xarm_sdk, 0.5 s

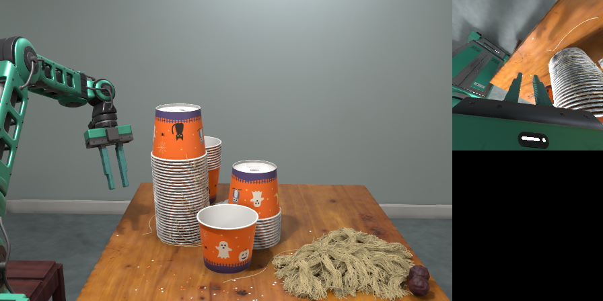R 865 -183 182, -35 -23 -91, 56 -83 0, 30. Camera -474 -516 663, 96 2 -27, 2 -100 1
arm.set_servo_cartesian([864.8, -182.9, 181.6, -179.9, 24.5, 34.1])
arm.set_gripper_position(198)

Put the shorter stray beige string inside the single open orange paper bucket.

arm.set_servo_cartesian([951.9, -207.2, 94.9, -180.3, 24.5, 34.3])
